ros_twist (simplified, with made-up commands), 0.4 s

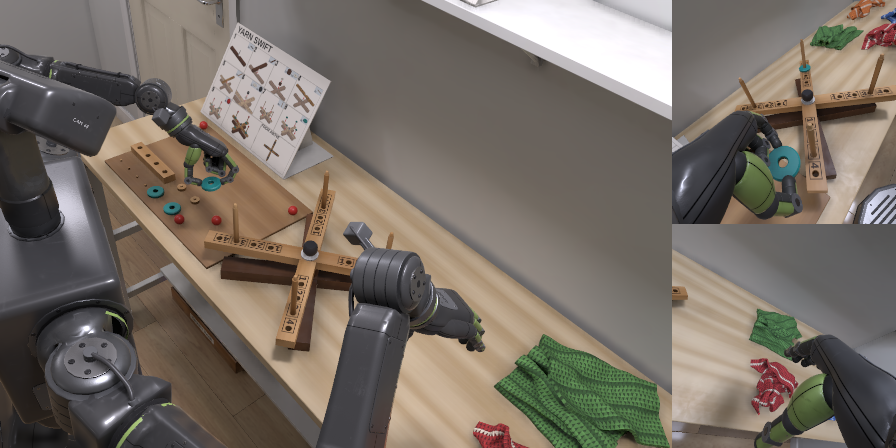R 458 -315 367, 0 0 -100, 100 0 0, 96, tips 15 -12 123, 21 106 124, 4 106 125, -13 107 122, -28 104 102. L 345 311 203, -11 -37 -92, -96 28 0, 23, tips 17 -21 107, 17 -72 107, 6 -45 63, -10 -43 56, -22 -42 51. Base. Camera 74 -659 1023, 39 63 -67, 89 -45 9

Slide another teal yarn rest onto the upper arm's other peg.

right_twist: {linear: {x: 0.003, y: -0.001, z: -0.002}, angular: {x: 0.00, y: 0.00, z: 0.00}}
right_gripper: {position: 0.096}
right_thumb: {thumb_x: 0.000, thumb_y: 0.000, thumb_z: 0.000}
right_index: {index_x: 0.000, index_y: 0.000, index_z: 0.000}
right_middle: {middle_x: 0.000, middle_y: 0.000, middle_z: 0.000}
right_ring: {ring_x: 0.000, ring_y: 0.000, ring_z: 0.000}
right_little: {little_x: 0.000, little_y: 0.000, little_z: 0.000}
left_twist: {linear: {x: 0.064, y: -0.144, z: 0.008}, angular: {x: 0.00, y: 0.00, z: 0.00}}
left_gripper: {position: 0.008}
left_thumb: {thumb_x: 0.000, thumb_y: 0.000, thumb_z: 0.000}
left_index: {index_x: 0.000, index_y: 0.000, index_z: 0.000}
left_middle: {middle_x: 0.000, middle_y: 0.000, middle_z: 0.000}
left_ring: {ring_x: 0.000, ring_y: 0.000, ring_z: 0.000}
left_little: {little_x: 0.000, little_y: 0.000, little_z: 0.000}
cmd_vel: {linear: {x: 0.000, y: 0.000}, angular: {z: 0.000}}
